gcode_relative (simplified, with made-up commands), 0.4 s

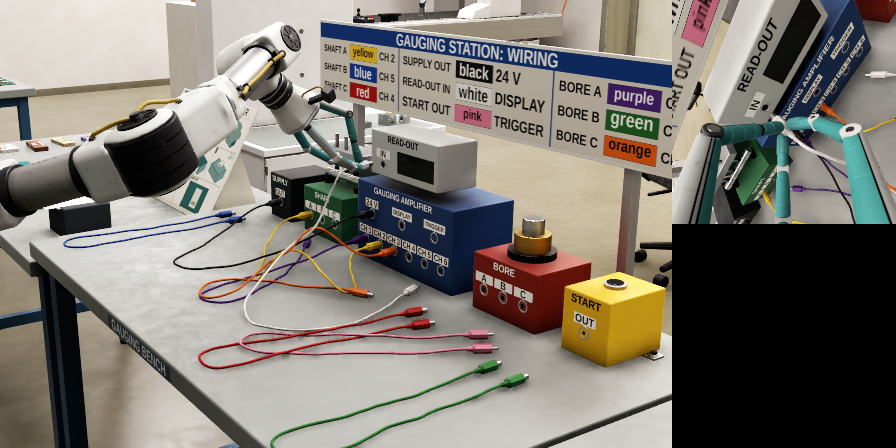R 801 -144 1060, 74 13 -66, -65 -11 -75, 7, tips 0 -7 197, 10 4 199, -11 4 199. Base. Camera 97 -1699 1447, 38 88 -28, 92 -39 -1

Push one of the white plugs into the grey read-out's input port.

G91 G1 X19.1 Y3.9 Z-2.8 A-0.2 B2.0 C0.4 S0.0
